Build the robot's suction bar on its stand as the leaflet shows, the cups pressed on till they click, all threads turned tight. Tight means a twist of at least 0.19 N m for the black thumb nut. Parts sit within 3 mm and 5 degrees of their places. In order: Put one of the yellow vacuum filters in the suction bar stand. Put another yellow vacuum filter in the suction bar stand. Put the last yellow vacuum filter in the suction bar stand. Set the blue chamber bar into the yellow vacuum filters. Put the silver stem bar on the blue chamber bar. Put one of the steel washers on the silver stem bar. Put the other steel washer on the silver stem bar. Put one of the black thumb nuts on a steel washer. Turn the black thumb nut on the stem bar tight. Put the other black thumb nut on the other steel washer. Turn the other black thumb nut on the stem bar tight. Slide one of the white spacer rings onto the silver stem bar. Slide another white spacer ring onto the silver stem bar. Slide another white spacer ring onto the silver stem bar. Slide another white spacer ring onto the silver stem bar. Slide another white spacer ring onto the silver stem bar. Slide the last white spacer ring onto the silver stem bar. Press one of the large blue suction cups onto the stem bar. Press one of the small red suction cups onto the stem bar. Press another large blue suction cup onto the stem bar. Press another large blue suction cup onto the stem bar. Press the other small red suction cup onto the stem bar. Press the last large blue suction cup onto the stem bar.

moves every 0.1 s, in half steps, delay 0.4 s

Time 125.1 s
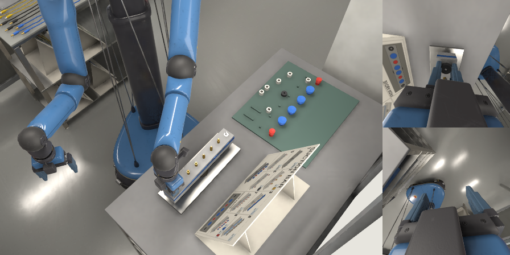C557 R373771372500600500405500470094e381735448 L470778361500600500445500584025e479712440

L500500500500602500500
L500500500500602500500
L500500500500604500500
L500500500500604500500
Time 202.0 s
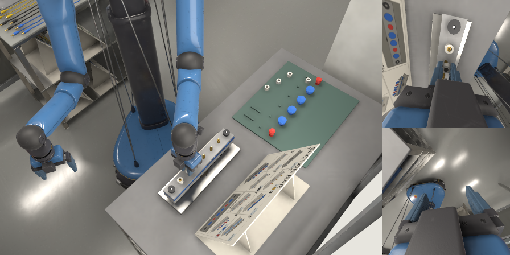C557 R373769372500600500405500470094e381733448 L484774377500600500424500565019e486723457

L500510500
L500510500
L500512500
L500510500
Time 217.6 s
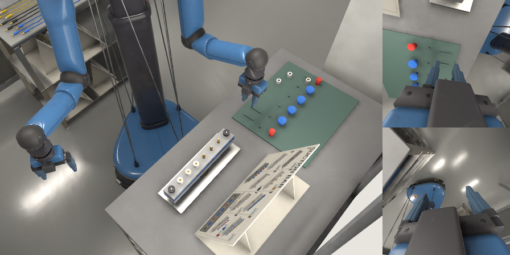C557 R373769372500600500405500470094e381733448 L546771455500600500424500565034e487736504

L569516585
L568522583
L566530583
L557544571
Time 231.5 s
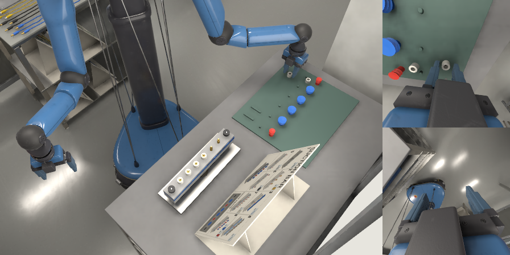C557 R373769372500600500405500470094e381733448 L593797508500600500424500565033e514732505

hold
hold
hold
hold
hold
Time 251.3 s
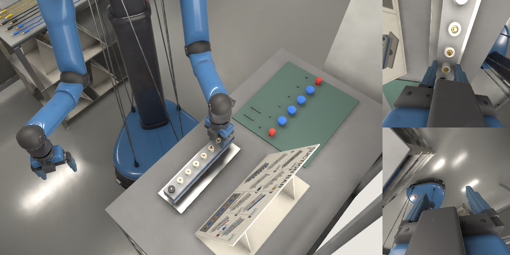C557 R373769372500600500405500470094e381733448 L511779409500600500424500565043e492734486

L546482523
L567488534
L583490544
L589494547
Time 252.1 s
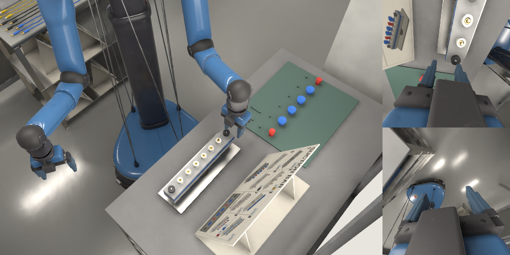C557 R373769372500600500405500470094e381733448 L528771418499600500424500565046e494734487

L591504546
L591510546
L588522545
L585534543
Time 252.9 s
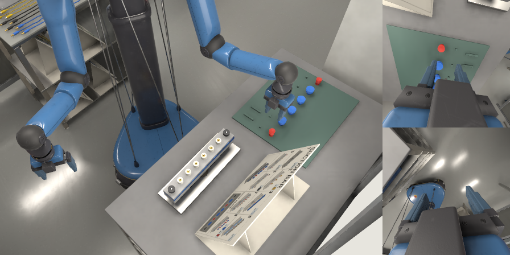C557 R373769372500600500405500470094e381733448 L567775438499600500424500565046e506733488

L503522501
L500508500
hold
hold
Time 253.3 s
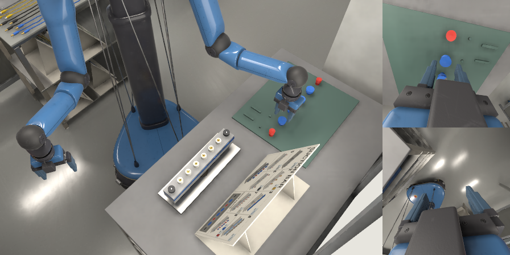C557 R373769372500600500405500470094e381733448 L577787443499600500424499565046e511731488

L500510500
L498522501
L498528501
L500532500
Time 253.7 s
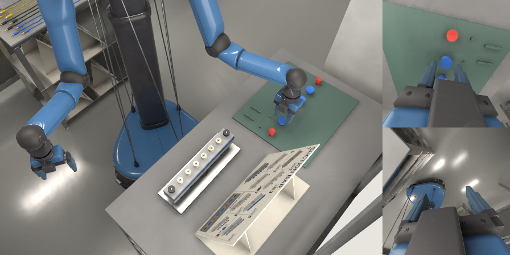C557 R373769372500600500405500470094e381733448 L577788443500600500424500565046e511732488

L500528500
L500520500
L500510500
hold
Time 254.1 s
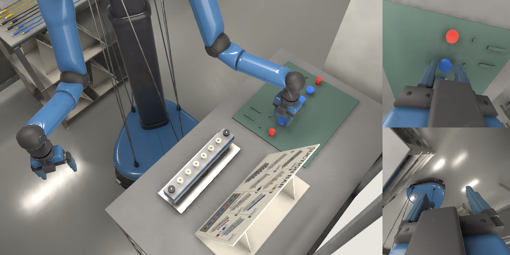C557 R373769372500600500405500470094e381733448 L576793443500600500424500565046e510732488

hold
L500500500499500498460
L500500500500500500460
L500500500500500500460
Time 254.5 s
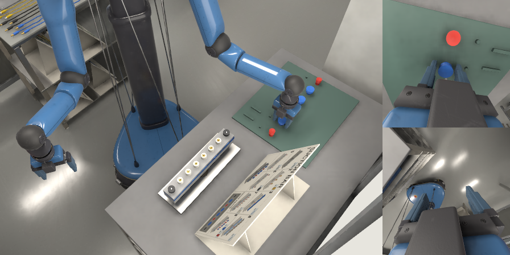C557 R373769372500600500405500470094e381733448 L577797443500600500424500565046e511731488

L500498500
L498500501500500500466
hold
hold
hold
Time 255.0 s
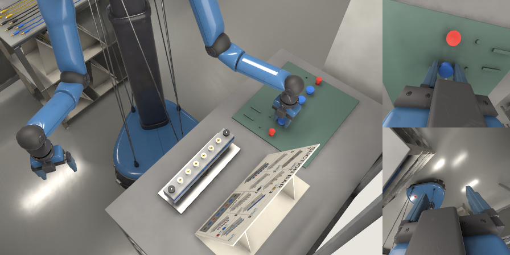C557 R373769372500600500405500470094e381733448 L577797443500600500424500565034e511732488

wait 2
L500482500
L500460500
L493436495
L483420489
L466416475
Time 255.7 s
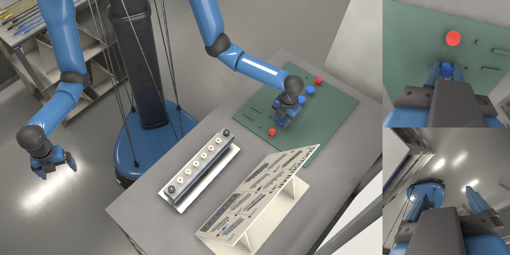C557 R373769372500600500405500470094e381733448 L576797443500600500424500565032e510732488

L450422463
L436438453
L427452446
L420466441
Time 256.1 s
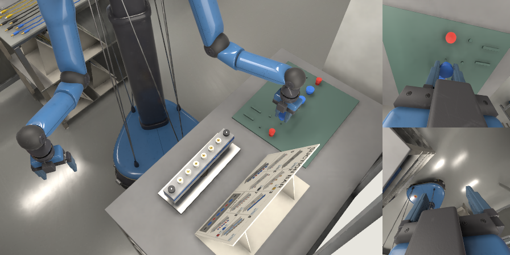C557 R373769372500600500405500470094e382733448 L574782441501600499424501565032e509732488

L416476439
L416484439498498501500
L415488437497498499500
L415494437
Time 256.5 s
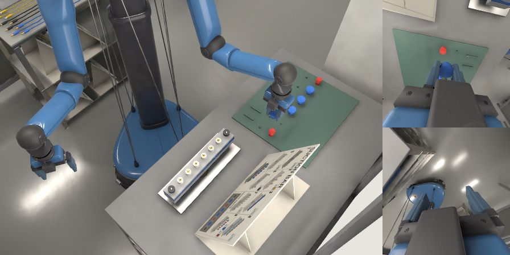C557 R373769372500600500405500470094e381733448 L562770432501600500424501565032e506732486

L415496437
L415498437501500502500
L416500439
L416500439501500502500
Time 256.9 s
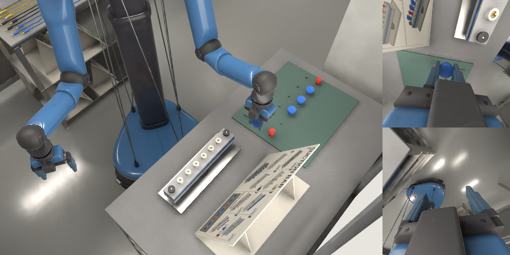C557 R373769372500600500405500470094e382733448 L541766417501600499424502564032e500732481

L416500439
L415500437
L415500437
L416500439
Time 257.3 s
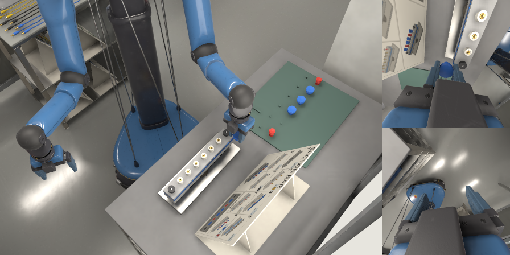C557 R373769372500600500405500470094e382733448 L523766403501600500424501564032e497731474

L416498439
L415498437
L418500438
L424504444
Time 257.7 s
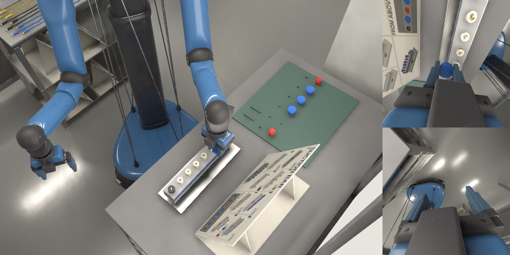C557 R373769372500600500405500470094e381733448 L504766390501600501424500564032e492727464

L434508450
L454512466
L474512482
L490508494
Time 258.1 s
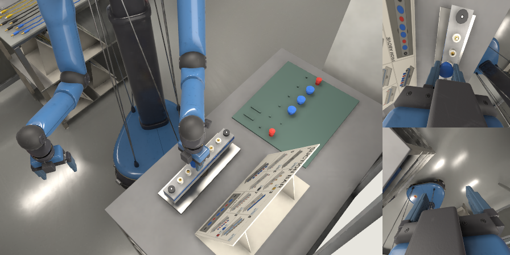C557 R373769372500600500405500470094e382733448 L488766378501600501423500564032e487722456

hold
hold
hold
hold
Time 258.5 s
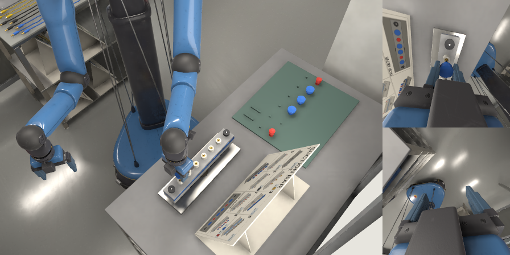C557 R373769372500600500405500470094e381733448 L477768370501600501424500564032e483717449

L502502499
L502506499500502500500
L502508499
L500510500
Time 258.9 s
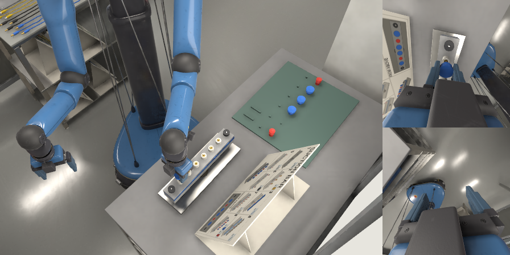C557 R373769372500600500405500470094e381733448 L477769369500600500424500564032e483717449

L500510500
L500508500
L501508502
L501510502
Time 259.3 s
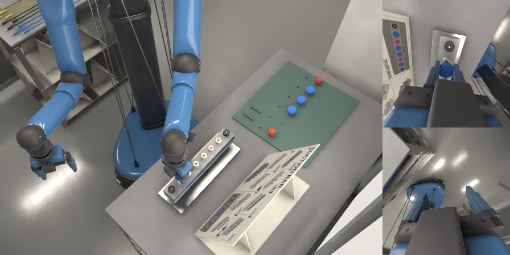C557 R373769372500600500405500470094e381733448 L477770369500600500424500565032e483717449

L500510500
L500510500
L500500500
hold
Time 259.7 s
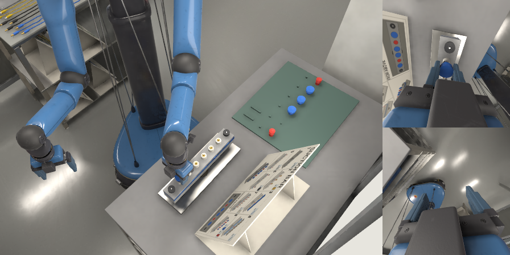C557 R373769372500600500405500470094e381733448 L477772369501600500424500565032e483717449

L500500500
hold
hold
hold
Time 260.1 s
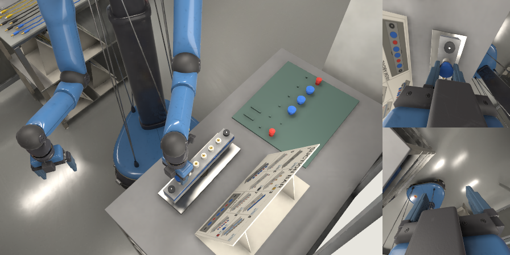C557 R373769373500600500405500470094e381733448 L477773369500600500424500565032e483717449

L500502500
L500508500
L500512500
L500518500
L500520500
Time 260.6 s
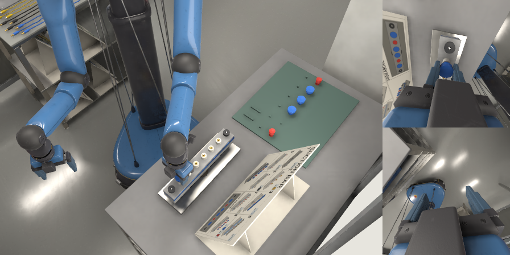C557 R373769372500600500405500470094e382733448 L477773369500600500424500565032e483718449

L500522500501500502500
hold
hold
L501514502
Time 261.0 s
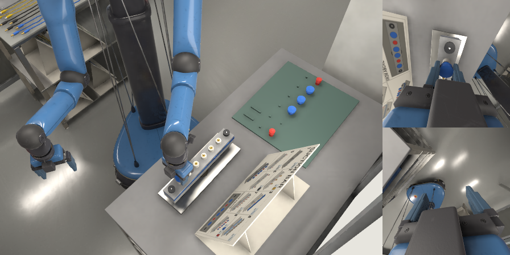C557 R373768373500600500405500470094e382733448 L477773369500600500424501565032e483717449

L501506502
L501500502
L500494500
hold
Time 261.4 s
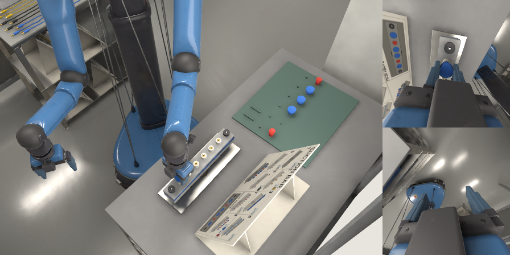C557 R373768373500600500405500470094e381733449 L477773369500600499424500565032e483717449

hold
hold
hold
L500498500500500500500
hold
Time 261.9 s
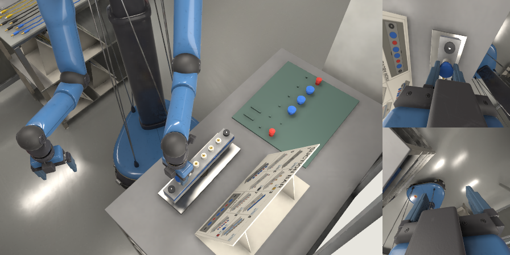C557 R373769372500600500405500470094e381733448 L477773369500600500424500565032e483718449

hold
hold
L500500500
hold
hold
hold
L500500500500500500514
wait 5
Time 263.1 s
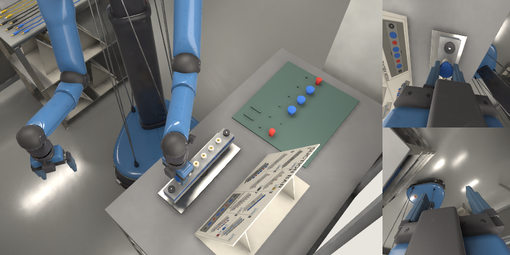C557 R373769372500600500405500470094e381733448 L477773369500600500424500565032e483718449

L501494502
L501478502
L501462502
L508462507
L519472515500500500490
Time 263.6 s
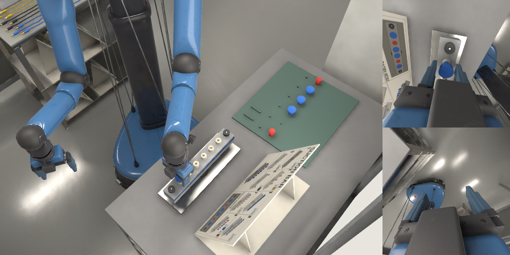C557 R373769372500600500405500470094e382733448 L477773369500600500424500565046e483718449

L541486530
L563494545
L580498554
L585500560
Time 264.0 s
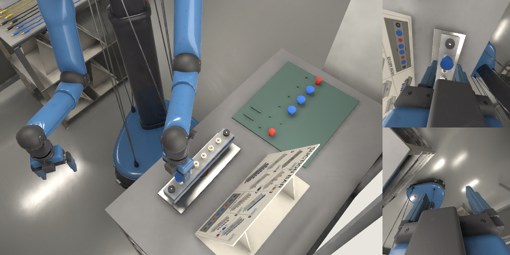C557 R373769372500600500405500470094e381733448 L479765371500600500424500565046e484718450

L586500562
L587500560
L587500560
L587500560
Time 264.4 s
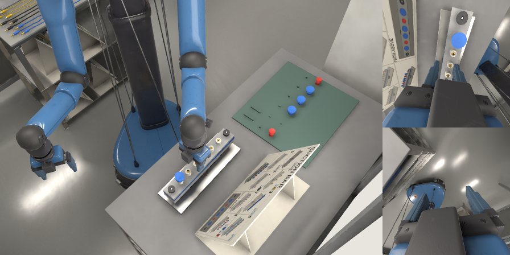C557 R373769372500600500405500470094e381733448 L495765382500600499424500565036e490725460

L588500561
L588500561
L587500560499500498500
L587500560
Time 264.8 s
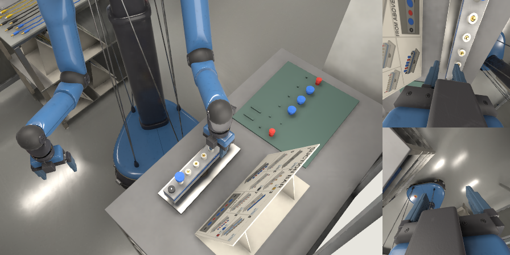C557 R373769372500600500405500470094e381733448 L515765395500600499424500565036e496729470

L587500560499500498500
L587500560
L586500562501500497500
L584500559
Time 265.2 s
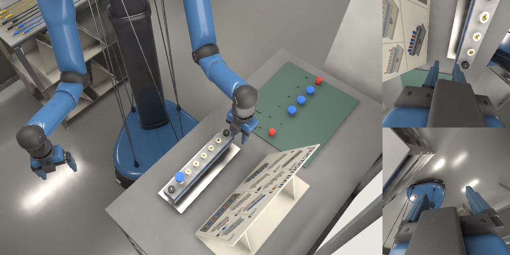C557 R373769372500600500405500470094e381733448 L532765407500600499424501565036e499731476

L573506551503500501500
L559518541
L544546531503500501500
L533570523
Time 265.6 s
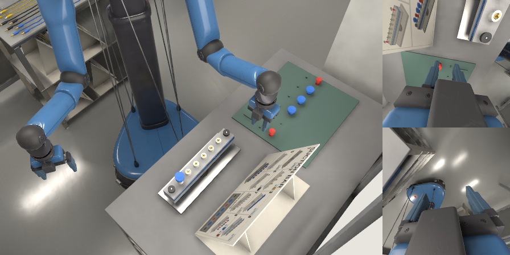C557 R373769372500600500405500470094e381733448 L551765420501600498424502565036e504732481

L522582515
L511580508
L502560504
L500536500
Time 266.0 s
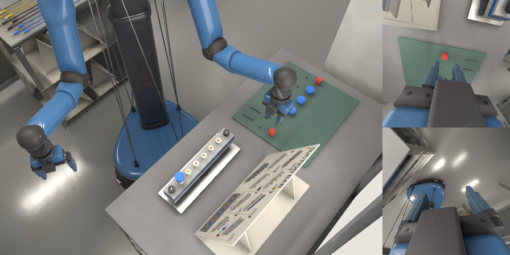C557 R373769372500600500405500470094e381733448 L564774429499600500424500565036e508731484

L500516500
hold
hold
hold
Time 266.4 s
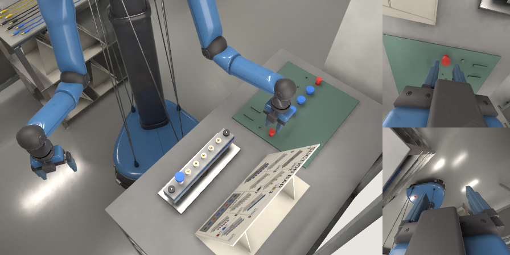C557 R373769372500600500405500470094e381733448 L565787430499600500424499565036e507732485

hold
L499510498
L499522498
L500528500502498499500
L500530500
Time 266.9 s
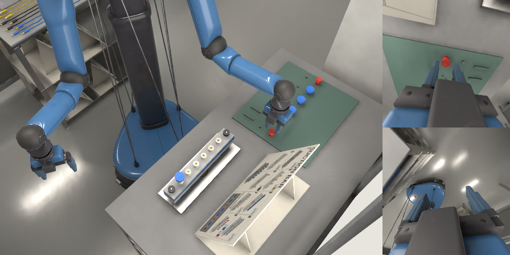C557 R373769372500600500405500470094e381733448 L565788430500600500424500565036e507732485

L500528500
L500522500
hold
L500502500
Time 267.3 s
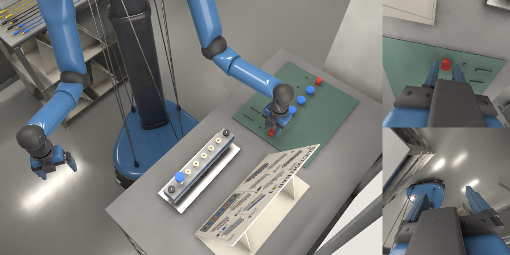C557 R373769372500600500405500470094e381733448 L565793430500600501424500565036e507732485

hold
L500500500500500500464
hold
hold
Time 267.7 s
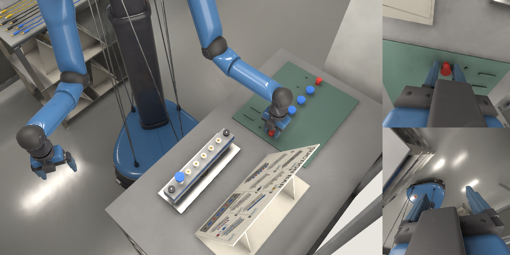C557 R373769372500600500405500470094e381733448 L565797430500600501424500565036e507732484

hold
hold
hold
hold
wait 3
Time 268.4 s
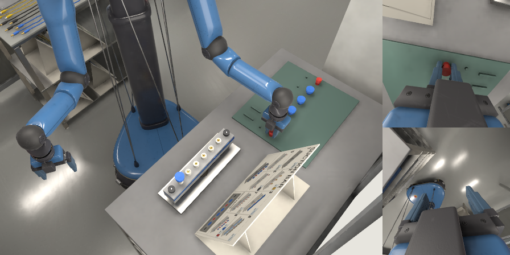C557 R373769372500600500405500470094e381733448 L565797430500600501424500565022e507732484

L500480500
L497456499
L491430496
L480414488
L462410475
L443420463
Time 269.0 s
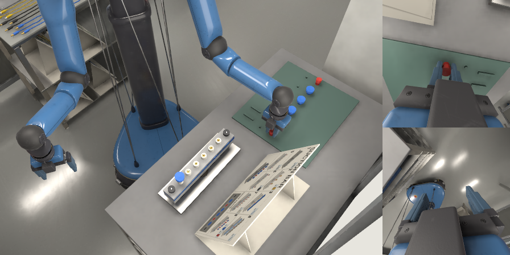C557 R373769372500600500405500470094e381733448 L565793430500600500424500565022e507732485

L427436453
L416452446
L411468441498500501500
L408480441
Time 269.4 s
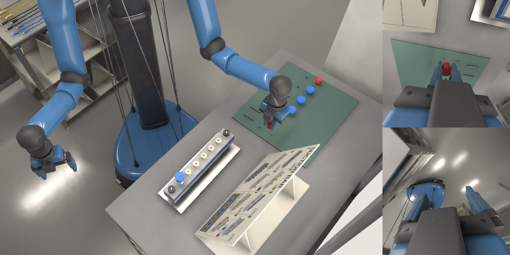C557 R373768372500600500405500470094e382733448 L559776426501600500424500565022e506732484

L406490440
L406496440
L406498440
L405498438
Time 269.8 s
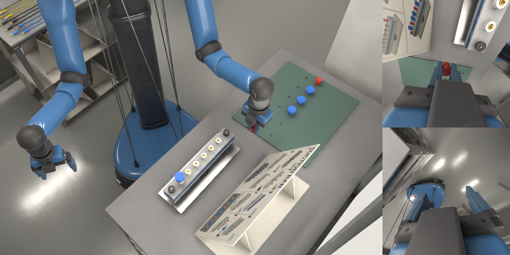C557 R373769372500600500405500470094e382733448 L541767414501600500424501565022e502732480

L406500437
L406500440
L406500440
L408500441
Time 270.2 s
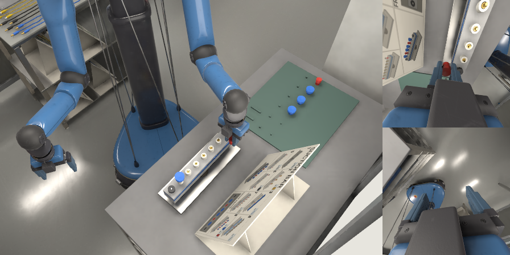C557 R373769372500600500405500470094e382733448 L520766401501600500424501565022e497731475

L412504443
L422508449
L446512463
L469514481
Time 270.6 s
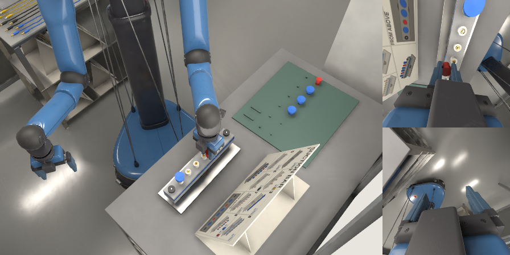C557 R373769372500600500405500470094e382733448 L499766387501600500424500565022e492728466

L487510493
L497502499
hold
hold
